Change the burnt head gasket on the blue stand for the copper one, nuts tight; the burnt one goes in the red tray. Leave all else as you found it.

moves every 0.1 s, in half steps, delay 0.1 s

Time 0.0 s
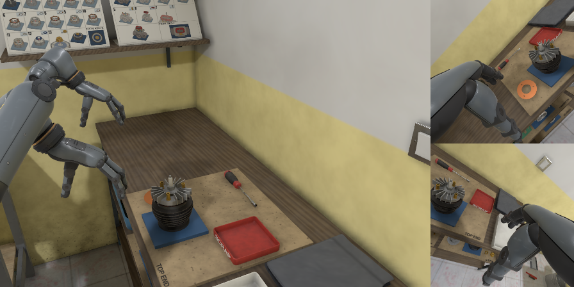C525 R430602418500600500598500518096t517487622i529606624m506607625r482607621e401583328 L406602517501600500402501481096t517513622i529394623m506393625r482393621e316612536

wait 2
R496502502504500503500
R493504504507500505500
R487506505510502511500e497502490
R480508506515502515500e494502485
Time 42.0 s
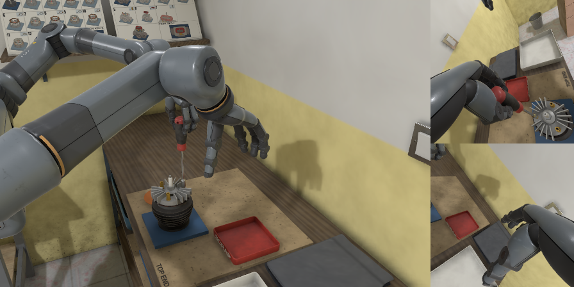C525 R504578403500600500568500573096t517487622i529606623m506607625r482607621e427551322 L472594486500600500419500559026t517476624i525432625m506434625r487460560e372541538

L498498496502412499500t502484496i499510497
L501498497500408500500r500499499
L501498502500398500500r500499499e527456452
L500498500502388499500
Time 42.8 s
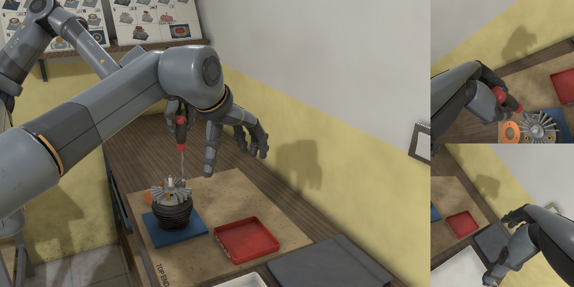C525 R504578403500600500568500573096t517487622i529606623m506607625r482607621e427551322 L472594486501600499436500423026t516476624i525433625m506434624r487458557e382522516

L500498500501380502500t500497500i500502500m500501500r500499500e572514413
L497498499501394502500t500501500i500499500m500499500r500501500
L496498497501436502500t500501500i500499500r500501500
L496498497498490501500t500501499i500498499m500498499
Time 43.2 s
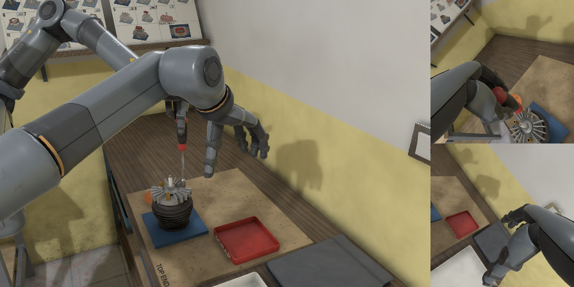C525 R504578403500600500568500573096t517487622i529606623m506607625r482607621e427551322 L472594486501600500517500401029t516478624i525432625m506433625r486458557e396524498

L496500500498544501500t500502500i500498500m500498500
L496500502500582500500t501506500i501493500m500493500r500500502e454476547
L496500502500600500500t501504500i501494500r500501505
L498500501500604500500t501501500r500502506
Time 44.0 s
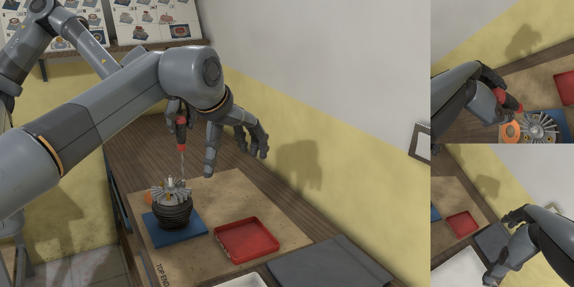C525 R504578403500600500568500573096t517487622i529606623m506607625r482607621e427552322 L472594485500600500426500433040t517482624i526425625m506425625r487460565e379523519

L498500501497602499500
L498502501497598499500t500497500i500504500m500503500
L501502502499594498500t500491500i499509500m500508500
L503500501500588500500t500497500i500501500m500501500
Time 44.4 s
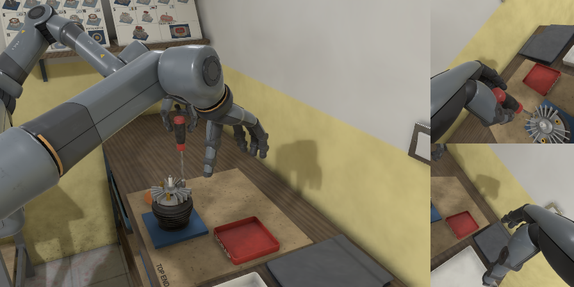C525 R504577403500600500568500573096t517487622i529606623m506607625r482607621e427551322 L471594485500600500400500503039t517481624i526426625m506426624r487460566e370530532

L503500501498562501500t501492499i500504499m500503499r500500499
Lt500497500i499506500m500504500r500500501
L500500500500484500500t500501500i500505500e493476488
L498498501500444500500t499500500i500499500m500499500r500500501e488448468
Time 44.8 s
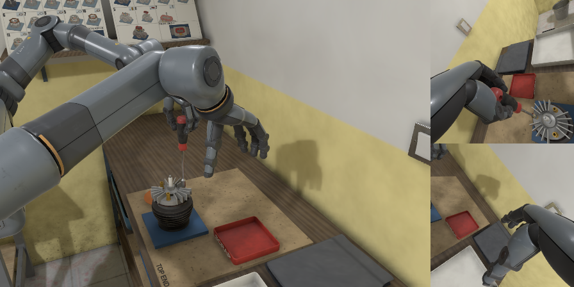C525 R504578403500600500568500573096t517487622i529606623m506607625r482607621e427551322 L472594485500600500411500546027t517475624i525432625m506430624r487460566e370537537

L497500499500420500500t501491498i500500499m500501499r500500499
L499500498500410500500t501486497i500504499m500504498r500500497
L502500499502404499500t501484496i499508498m500508498e525456448
L503500501502398499500m500508497r500500497
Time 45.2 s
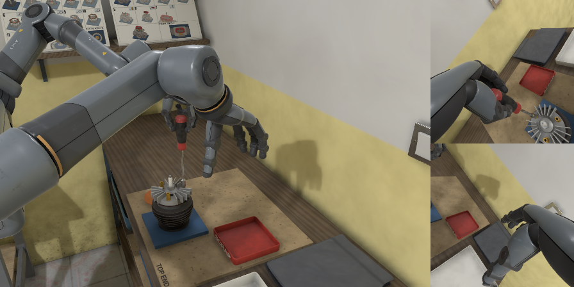C525 R503577403500600500568500573096t517487622i529606623m506607625r482607621e427551322 L471594485500600500400500496023t517472623i525433624m506431624r487460566e370527530

L502498499500396500500m500508497r500500497e549462426
L499498498500394500500r500500497
L499498498502396499500r500500497e562482416
L499498498502396499500r500500497
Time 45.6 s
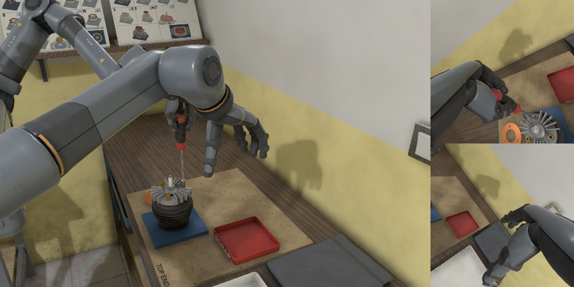C525 R504578403500600500568500573096t517487622i529606623m506607625r482607621e427551322 L472594486500600499431499428022t516472623i525435624m506432624r487460562e380519515

L500498500501396502500
L499500498501396502500m500508498r500499497e563516417
L498500496501406502500
L497498495500444500500
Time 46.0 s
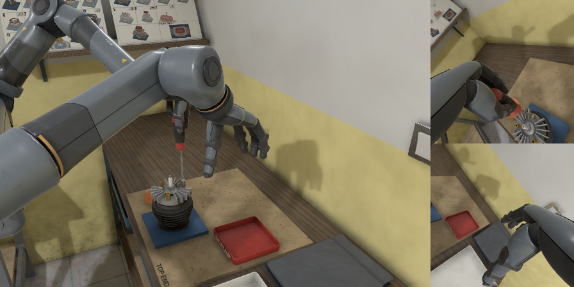C525 R504578403500600500569500573096t517487622i529606623m506607625r482607621e427551322 L472594486501600500502500400022t516471623i525435624m506432624r487459559e393520498

L499500498498480501500t502486496r500499499
Le503500492
hold
hold
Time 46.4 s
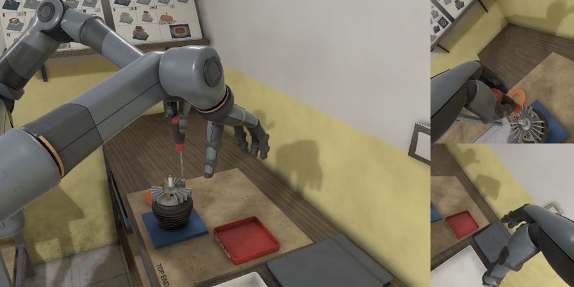C525 R504578403500600500568500573096t517487622i529606623m506607625r482607621e427551322 L472594486500600500527500404022t517471623i525435624m506432624r487458557e397523493

hold
hold
L499498498
L499496498
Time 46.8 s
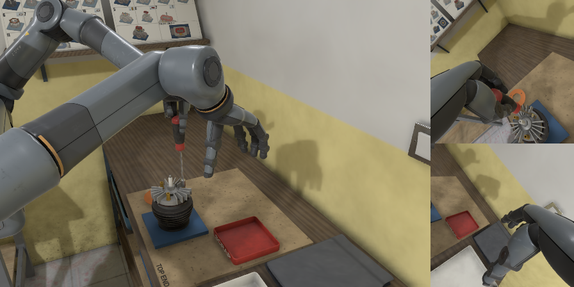C525 R504578403500600500568500573096t517487622i529606623m506607625r482607621e427551322 L472594485500600500527500404022t517471623i525435624m506432624r487458557e397522492

hold
hold
Lt502487497r500499500
L500498500500502500500t501494499i500503500m500504499
L500498500500510500500t499500500i500499500m500499500r500501500
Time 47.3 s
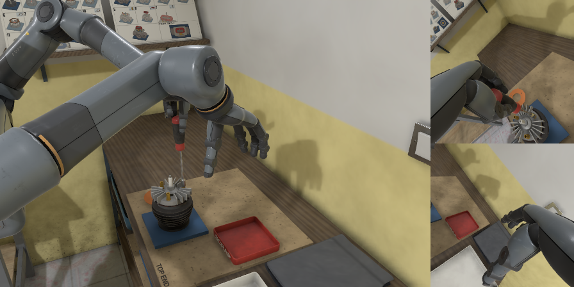C525 R504578403500600500568500573096t517487622i529606623m506607625r482607621e427551322 L472594485500600500527500404022t517472623i525435624m506432624r486458557e397522492

L498498501500550500500t500501500r500501500
L498500501500592500500t500501500i500498500m500498500
L496500502499614498500t500502500i500498500m500498500e430472573
L496500502499620498500t500503500i500497500m500497500
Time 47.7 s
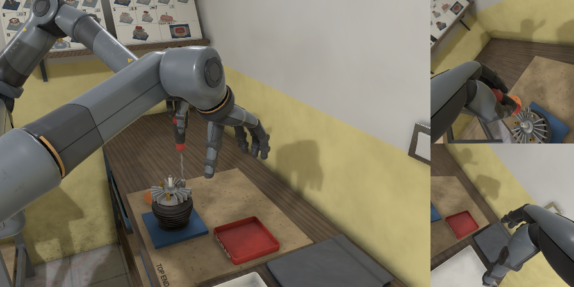C525 R504578403500600500568500573096t517487622i529606623m506607625r482607621e427551322 L472594485500600500491500400025t517474623i525433624m506430625r487458557e391519498

L496500502498622501500t500508500i501494500m500494500r500501504
L500502500498620501500t500508500i501494500r500502506e430522595
L501502502498616501500t500505500m500498500r500502506
L500502500498610501500t500501500r500500506e451540575
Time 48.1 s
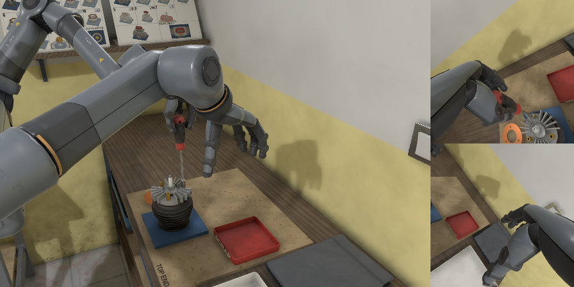C525 R504578403500600500568500573096t517487622i529606623m506607625r482607621e427551322 L472594485500600500417500445038t517480624i526427624m506424625r487459560e376519518

L500500500497602499500
L500502500497596499500
L501502502499590498500r500500501e503574557
L503500501497590499500e522600559
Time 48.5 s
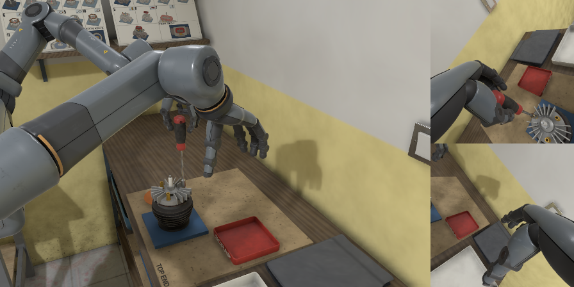C525 R504577403500600500568500573096t517487622i529606623m506607625r482607621e427551322 L471594485500600501402499519040t517481624i526425624m506425625r487459566e369529531

L501502502498592501500e540612547
L501502502499598503500t500494500i500505500m500506500e561618526
L501502502499608503500t500489500i499511500m500511500
L500502500496590502500t500496499i500501500m500502499
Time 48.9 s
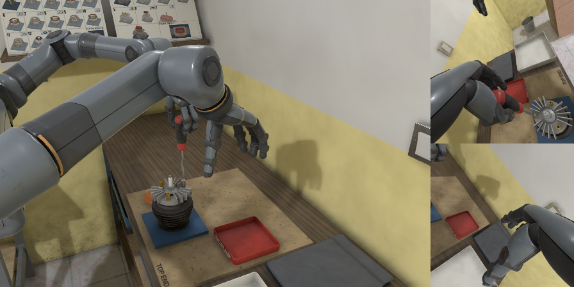C525 R504578403500600500568500573096t517487622i529606623m506607625r482607621e427551322 L472594485501600502437499578037t517480624i526426624m506426625r487460566e377551541

L500500496496546502500t499500500i500501500m500502500
L498500496499486503500t500501500i500501500m500501500
L496498500501430502500t500494499i500505499m500505499
L495498503502402499500t501488498i499507499m500507498r500500497
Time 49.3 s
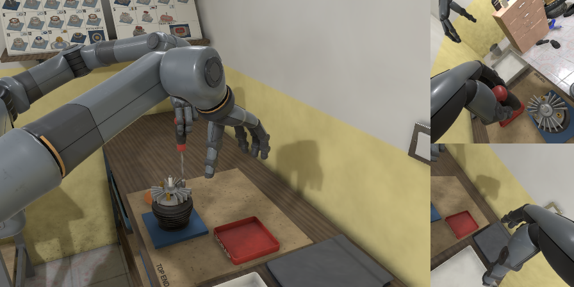C525 R504578403500600500569500573096t517487622i529606623m506607625r482607621e427551322 L472594485500600500466500594028t517476623i526431625m506432625r487460566e385558539

L496498500501398497500t502485496i499508498m500507497e440450511
L499498498499400498500r500500497
L503500496499404498500t502486497i499510498m500505499r500500497
L503498496500404500500r500500497
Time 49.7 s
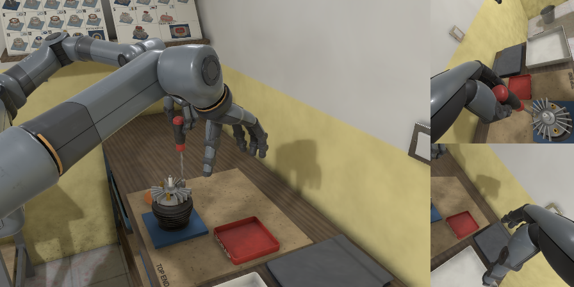C525 R503577403500600500568500573096t517487622i529606623m506607625r482607621e427551322 L471594486500600500412500547021t516472623i525432625m506437623r487460563e373549542

L499498498500398500500r500500497
L500500500502390499500r500500497e541464462
L500500500502382499500
L502500499502378499500t503486496r500499498e575464431
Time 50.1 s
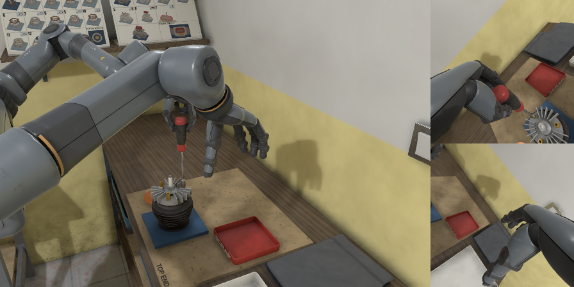C525 R504577403500600500568500573096t517487622i529606623m506607625r482607621e427551322 L471594485500600499403499474021t516472623i525433625m506437624r487460559e376542537

L503500496503378501500e575460415
L501500497503380501500
L499500498503380501500t501493498i500505498m500502499e569478403
L499500498502380504500t500499500i500501500m500501500e555460381
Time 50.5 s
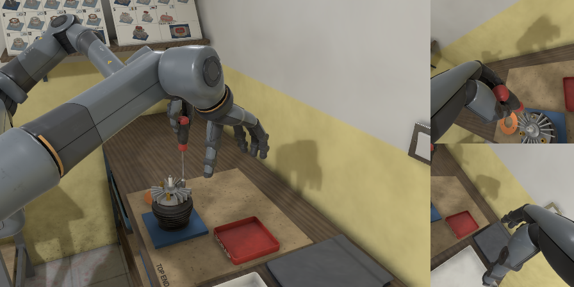C525 R504578403500600500569500573096t517487622i529606623m506607625r482607621e427551322 L472594485501600499460499408021t516472623i525432625m506437624r487459558e391535521

L499498498501402502500t500501500i500499500m500499500e534456385
L501498497503450501500t500501500i500498500m500498500e513472430
L500498500502508499500t500501500i500498500m500497500e488474477
L499498503500566500500t500502500i500497500m500497500e458468524
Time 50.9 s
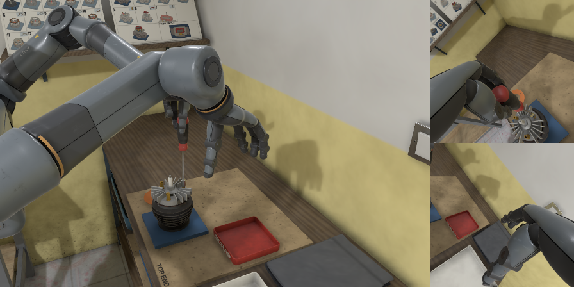C525 R504578403500600500568500573096t517487622i529606623m506607625r482607621e427551322 L472594485500600500525500403025t515475623i526431625m506436624r487459558e399528501

L497500504498604501500t501507500i501493500m500490500r500501503
L497500504500618500500i500495500m500489500r500501505
L498500501500620500500m500493501r500501506
L500500500498620501500m500498501r500500506
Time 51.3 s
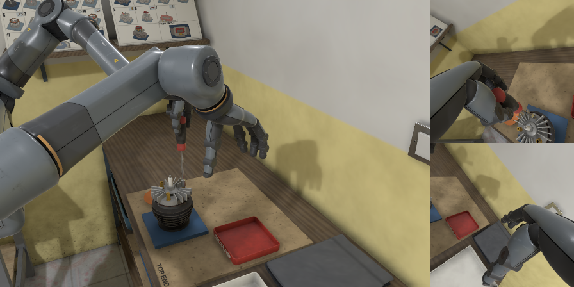C525 R504577403500600500568500573096t517487622i529606623m506607625r482607621e427551322 L472594485500600500461500408038t516480623i526425625m506426624r487460560e388523512

L500502500498620501500m500501500
L500500500499616498500m500501500e437538574
L498500501497610499500r500500501
L498500501498600501500
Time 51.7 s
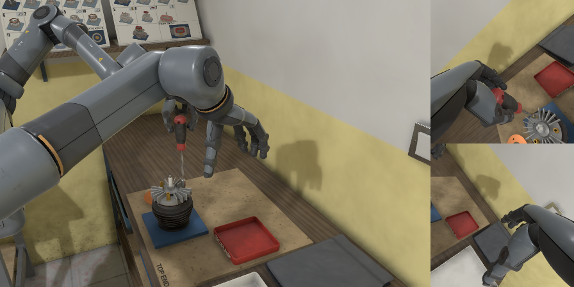C525 R504578403500600500568500573096t517487622i529606623m506607625r482607621e427551322 L472594485500600501404500473040t516482623i526425625m506425624r487460566e374530530

L503500501497592499500
L504500500497590499500e509562534
L503500501498592501500e529588534
L501502502498594501500t500497500i500504500m500503500e550608526
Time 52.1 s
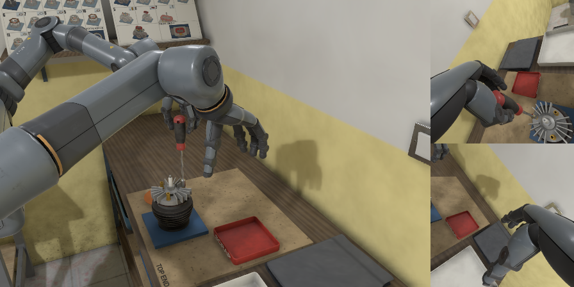C525 R504578403500600500568500573096t517487622i529606623m506607625r482607621e427551322 L472594485500600501410500543040t516482623i526425625m506425625r487460567e371540538

L499500503498604501500t500492500i499509500m500508500e569606507
L499500503498606501500t500499500i500501500m500501500
L499500498498568501500t501493499i500503499m500503499r500500499
L500502496499516503500t500497500i499506500m500504500r500500501
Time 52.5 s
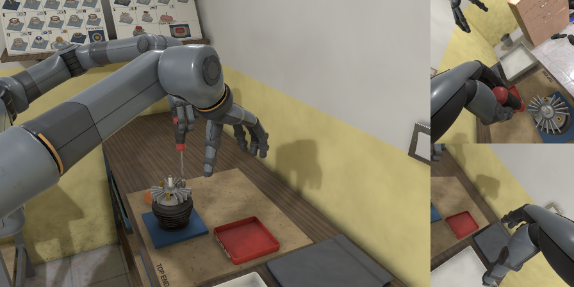C525 R504577403500600500568500573096t517487622i529606623m506607625r482607621e427551322 L472593486501600500462500593030t516477623i526430625m506430625r487460567e384560540

L499500498501456502500i500505500r500500501
L496498502503412501500t500502500i500499500m500504500
L495500503500398500500t501496499i500502499m500501499r500500499e436456520
L496500500499400498500t502490498i500506499m500502499r500500497
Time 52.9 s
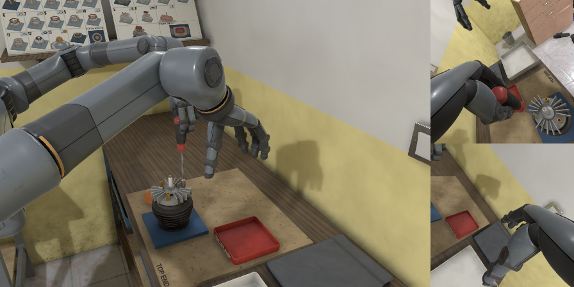C525 R504578403500600500568500573096t517487622i529606623m506607625r482607621e427551322 L472594485500600501443499582026t516476623i525432625m506434625r487460567e380558542

L499500498500402500500t502485497i499509498m500504498
L503500496500400500500i499510498r500500497
L503500496500398500500t502486496i499511497m500505498r500500497
L501500497502390499500t502486497i499512497m500504499r500500497e534468471
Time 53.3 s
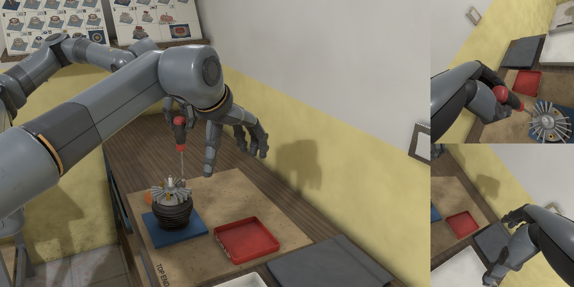C525 R504578403500600500568500573096t517487622i529606623m506607625r482607621e427551322 L472594485499600500402499522022t516473623i525432625m506436623r487460564e373550542

L500500500502384499500r500500497
L500500500502380499500r500500497e569464441
L502500499502378499500e574458422
L502500499503378501500r500499497
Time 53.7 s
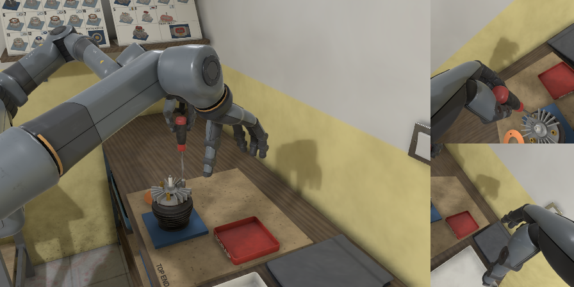C525 R504577403500600500568500573096t517487622i529606623m506607625r482607621e427551322 L471594485500600499419499442022t516473623i525433625m506437623r487460560e383543533

L502500499504378503500e569458398
L500500500504380503500e553434373
L497500499503388501500r500499499e537434365
L497498499502428499500e520464410
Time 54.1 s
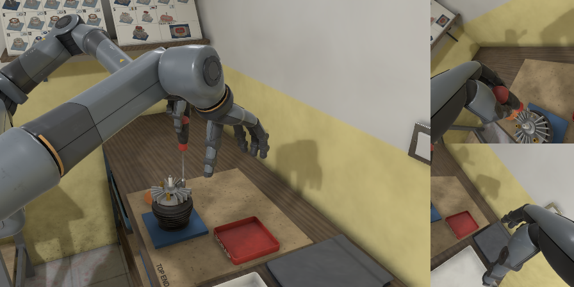C525 R504578403500600500568500573096t517487622i529606623m506607625r482607621e427551322 L472594485500600499494499400022t515473623i525433625m506437623r487459557e397533512

L499498498502472499500
Lt503488497i499510498m500502500r500499499
Lt503490498i499509498m500501500
hold
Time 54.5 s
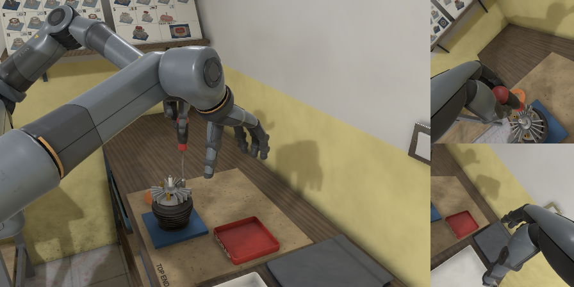C525 R504578403500600500569500573096t517487622i529606623m506607625r482607621e427551322 L472594485500600500527500404022t516473623i525433625m506437623r486458556e399528501

hold
L501500497501502502500t501495499i500505499m500501500
L502500499500510500500t499500500i500500501m500501500e493486490
L501500502500546500500t500501500i500499500m500499500e470470507
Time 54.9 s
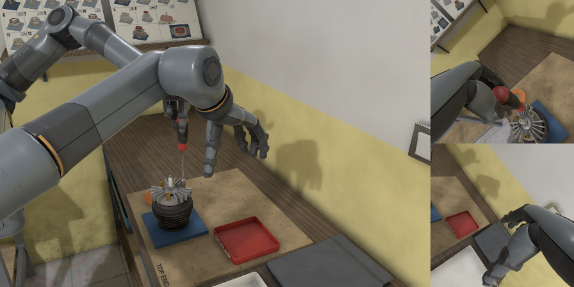C525 R504578403500600500568500573096t517487622i529606623m506607625r482607621e427551322 L472594485500600500526500403022t516474624i525432625m506437624r486457556e399528500

L499500503498584501500t500501500i500499500m500498500
L496500502498604501500t500502500i500498499m500497500
L499500503499610498500t500503500i500497500m500496500
L501500502499610498500t500507500i501493499m500490500r500502504
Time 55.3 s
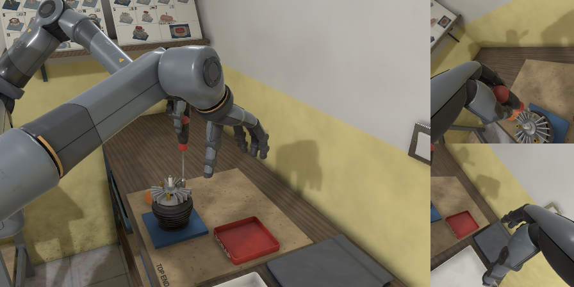C525 R504578403500600500568500573096t517487622i529606623m506607625r482607621e427551322 L472594485500600500474500404026t516475624i526430625m506435624r486457556e390523508

L500500500498608501500i500495500r500501505
L500500500498608501500t501504500m500494501r500501505e436530576
L500500500498608501500t501501500r500501506
L498500501497604499500r500501505
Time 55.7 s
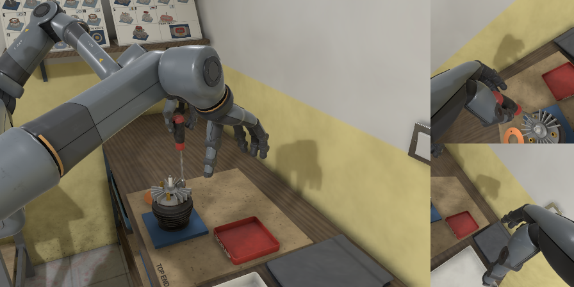C525 R504578403500600500568500573096t517487622i529606623m506607625r482607621e427551322 L472594485499600500411500454040t516481624i526424625m506425624r487458561e377528526

L499500503497598499500i500501499r500501504e468536542
L502500504498592501500
L504500500498590501500r500500501e510556531
L504500498498592501500t500496500i500504500m500504500r500500501e529586537
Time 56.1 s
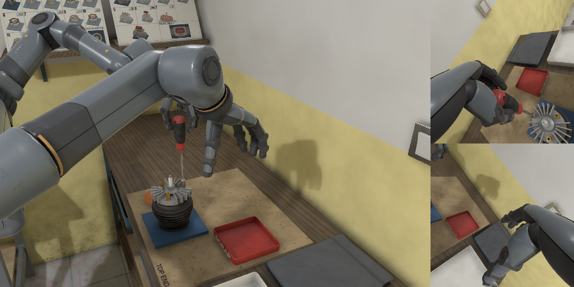C525 R504577403500600500568500573096t517487622i529606623m506607625r482607621e427552322 L471594485500600501403500526040t517482624i526425624m506425625r487460566e370535536

L501502502498596501500t500490500i499509500m500510500e545592526
L499502503498592501500t500497499i500501500m500502499
L498500501498556501500t500499500i500501500m500502500
L499500498498510501500i500504500
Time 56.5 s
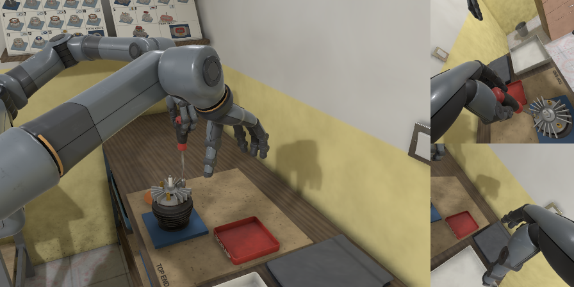C525 R504578403500600500568500573096t517487622i529606623m506607625r482607621e427551322 L472594485500600500442500581029t517476624i526431624m506431625r487460567e378552541

L499500498501458502500t500501500i500504500m500500501
L497498499503420501500t500501500i500504500m500499500
L496498500502406499500t500495499i500501500m500503499
L498498501499406498500t501489498i500503499m500506498r500500497e470452491
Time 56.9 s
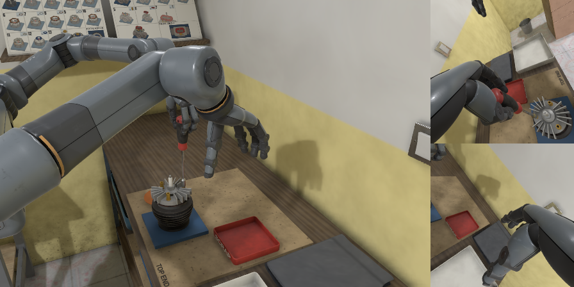C525 R504578403500600500568500573096t517487622i529606623m506607625r482607621e427551322 L472594485499600501425499566030t517478624i525433625m506430625r487460567e375549541

L502500499499406498500t501484496i500505498m500509497
L503500496502404499500t501485496r500500497
L501500497502398499500i500505499m500509497r500500497
L500500500502392499500t501486497m500510497r500500497e546466455
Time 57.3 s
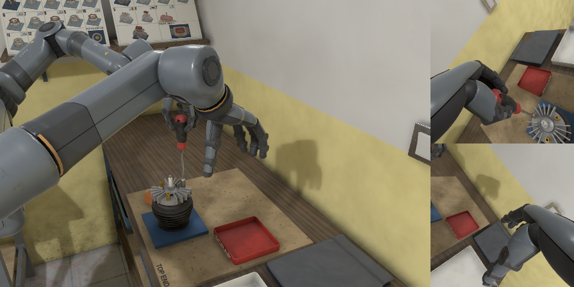C525 R504578403500600500568500573096t517487622i529606623m506607625r482607621e427551322 L472594485499600500400499502025t517474623i525435624m506430625r487460564e372541538

L500498500502392499500r500500497
L500498500502390499500r500500497e567468431
L502500499500388500500e571470420
L501498497501388502500r500499497e569474412
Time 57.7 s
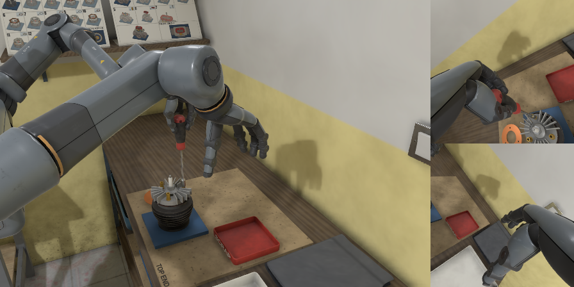C525 R504578403500600500568500573096t517487622i529606623m506607625r482607621e427551322 L472594485500600500429500429025t517474623i525435624m506431625r487460560e384534527

L499498498501390502500t501492498i500503499m500506498r500500499
L497500499501390502500t500499500i500501500m500501500r500500501e555486403
L497500499501406502500t500501500i500499500m500499500e540484409
L498498496501452502500t500501500i500498500m500498500
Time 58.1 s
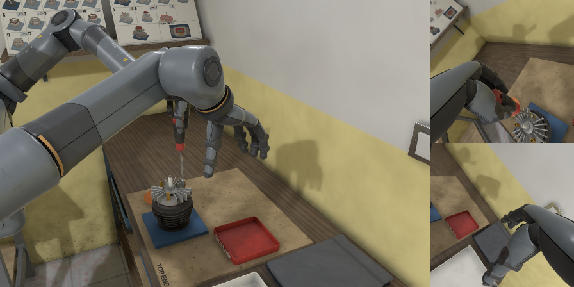C525 R504578403500600500569500573096t517487622i529606623m506607625r482607621e427551322 L472594486501600499504499400026t516475623i525435624m506431625r487460558e397530508

L499498498501504502500t500501500i500497500m500498500
L497500504500556500500t500502500i500497500m500498500
L497500504498592501500t500505500i501493500m500495500r500500502e449480558
L496500502498608501500m500496500r500500505
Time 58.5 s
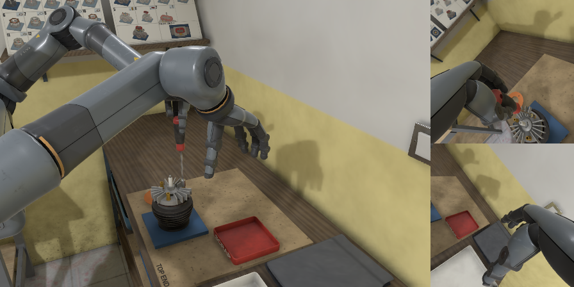C525 R504578403500600500568500573096t517487622i529606623m506607625r482607621e427551322 L472594485500600500507500400031t516477623i525432624m506428625r487459559e397528505

L497498499500610500500i500495500m500498499r500500505
L499500498500610500500r500500504e429512580
L500502500498610501500m500501500r500500503
L500502500498610501500e433532574
